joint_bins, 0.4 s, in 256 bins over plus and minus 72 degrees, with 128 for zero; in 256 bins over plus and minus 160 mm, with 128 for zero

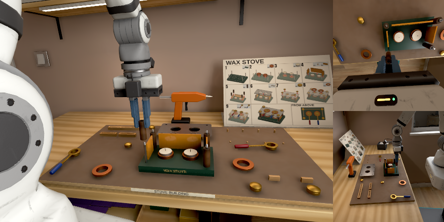R joints -4 12 134 0 34 -4, 420 23 150, 0 0 -100, 14 -99 0, 16. Torso joints 587. Base. Camera -13 -204 329, 90 33 -30, 32 -94 -6

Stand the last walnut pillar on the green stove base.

128 131 129 128 124 128 0 128 128 128 128
